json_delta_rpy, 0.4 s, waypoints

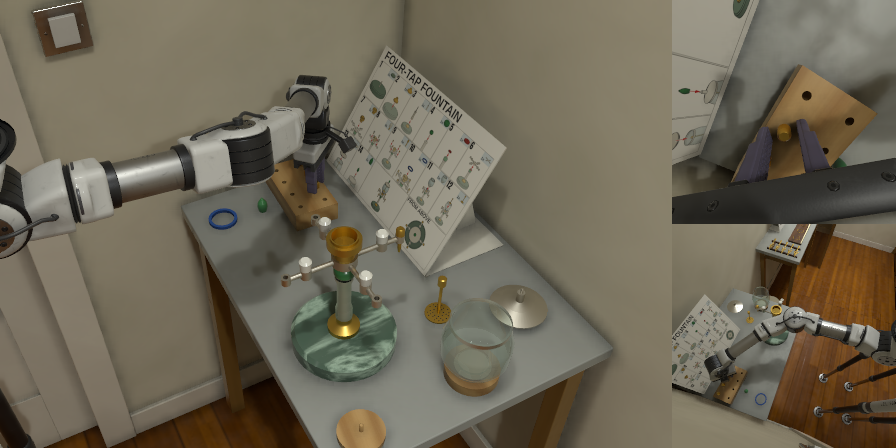R 856 204 57, 1 -1 -100, -79 -61 0, 30. Base. Camera 251 -874 1063, 38 63 -67, 85 -52 0

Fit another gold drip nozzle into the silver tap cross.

{"arm": {"grip": 0.00}}
